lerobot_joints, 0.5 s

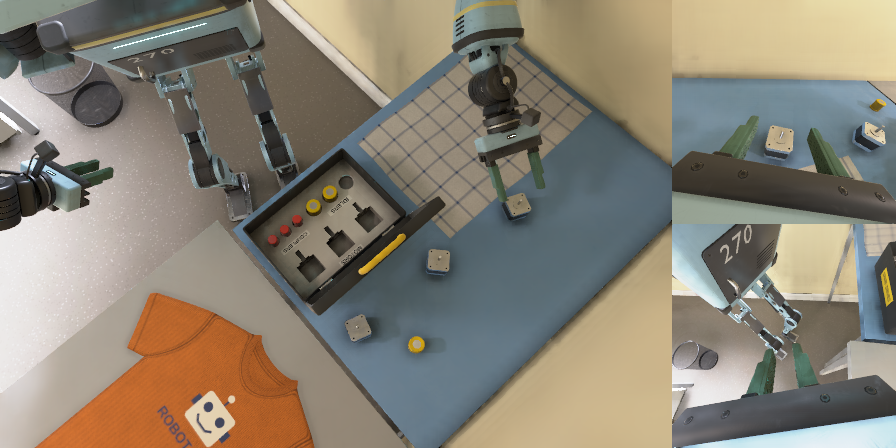R joints 116 63 -81 121 -46 85 -77, 332 -189 985, -49 49 -72, 70 71 1, 25. L joints 74 91 -69 98 14 -11 -102, 560 585 881, 89 5 -45, 6 -100 0, 68. Torso joints 380. Base. Camera 859 197 1829, -33 2 -94, 26 96 -7
{"right_j1.pos": 115.7, "right_j2.pos": 63.0, "right_j3.pos": -81.5, "right_j4.pos": 121.2, "right_j5.pos": -45.8, "right_j6.pos": 84.9, "right_j7.pos": -77.1, "right_grip.pos": 22, "left_j1.pos": 73.5, "left_j2.pos": 90.8, "left_j3.pos": -68.7, "left_j4.pos": 98.3, "left_j5.pos": 13.6, "left_j6.pos": -10.9, "left_j7.pos": -101.9, "left_grip.pos": 62, "t1.pos": 379.5, "forward.pos": 0.0, "left.pos": 0.0, "turn_left.pos": 0.0}

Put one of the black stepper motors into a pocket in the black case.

{"right_j1.pos": 115.7, "right_j2.pos": 63.0, "right_j3.pos": -81.5, "right_j4.pos": 121.2, "right_j5.pos": -45.8, "right_j6.pos": 84.9, "right_j7.pos": -77.1, "right_grip.pos": 22, "left_j1.pos": 69.0, "left_j2.pos": 87.7, "left_j3.pos": -69.5, "left_j4.pos": 94.6, "left_j5.pos": -17.5, "left_j6.pos": -9.4, "left_j7.pos": -72.5, "left_grip.pos": 62, "t1.pos": 379.5, "forward.pos": 0.1, "left.pos": 0.3, "turn_left.pos": 0.0}
